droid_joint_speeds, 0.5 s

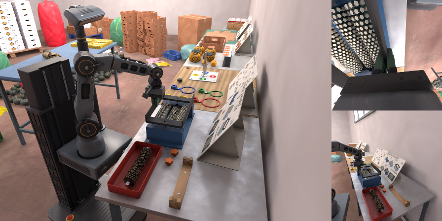R joints -53 2 109 0 69 -51, 286 296 137, 0 0 -100, -97 -23 0, 6. Torso joints 335. Base. Camera 907 -654 757, -44 74 -51, 87 50 -1

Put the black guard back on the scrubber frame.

[0.00, 0.04, 0.08, 0.00, -0.12, 0.00, 1.00, 0.000, 0.000, 0.000, 0.000]
